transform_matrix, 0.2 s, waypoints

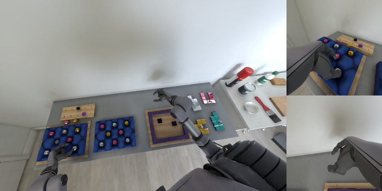R 438 -271 151, 39 63 -67, 79 -60 -11, 22, tips 15 21 125, 23 72 126, 5 43 74, -11 40 66, -27 38 59. L 454 387 74, 29 -51 -81, -86 -51 2, 22, tips 14 -20 124, 23 -72 126, 5 -43 74, -11 -40 65, -27 -38 59. Base. Camera 214 -33 802, 39 -23 -89, -52 -85 0
right matrix: 0.474 0.789 0.391 0.438 0.487 -0.604 0.631 -0.271 0.734 -0.109 -0.670 0.151; gripper: 0.022; thumb: 0.015 0.021 0.125; index: 0.023 0.072 0.126; middle: 0.005 0.043 0.074; ring: -0.011 0.040 0.066; little: -0.027 0.038 0.059
left matrix: 0.421 -0.859 0.290 0.454 -0.690 -0.511 -0.512 0.387 0.589 0.016 -0.808 0.074; gripper: 0.022; thumb: 0.014 -0.020 0.124; index: 0.023 -0.072 0.126; middle: 0.005 -0.043 0.074; ring: -0.011 -0.040 0.065; little: -0.027 -0.038 0.059
base: 0.000 0.000 0.000

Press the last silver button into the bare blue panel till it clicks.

right matrix: 0.477 0.788 0.388 0.438 0.482 -0.604 0.634 -0.270 0.735 -0.116 -0.668 0.151; index: 0.022 0.072 0.126; middle: 0.005 0.044 0.073; ring: -0.011 0.040 0.065
left matrix: 0.397 -0.859 0.323 0.460 -0.702 -0.511 -0.496 0.391 0.591 -0.030 -0.806 0.073; index: 0.022 -0.071 0.126; ring: -0.012 -0.040 0.065; little: -0.027 -0.038 0.060
base: 0.000 -0.001 0.000
